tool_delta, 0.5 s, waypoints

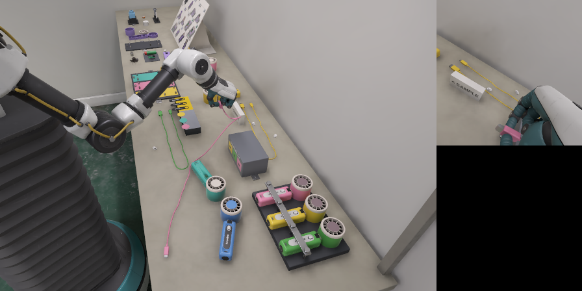R 19 575 858, -8 99 15, 95 3 30, 0, tips 18 33 108, 19 52 109, 6 45 63, -10 43 56, -22 42 51. Base. Camera 729, 1 66 75, 100 -1 0

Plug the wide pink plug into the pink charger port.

R508501540497501543499t501513492i503486490m500499501r500500500l501500500 B500500500
